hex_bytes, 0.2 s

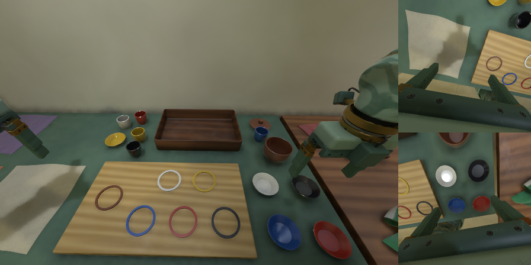R 267 285 191, -1 100 0, 100 1 0, 110. L -404 255 219, 0 100 1, 100 0 0, 110. Base. Head 0 42. Camera 458, 0 67 74, 100 0 0

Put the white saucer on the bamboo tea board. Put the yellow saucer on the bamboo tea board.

800800800800800800000800800800800800800000858800800800800
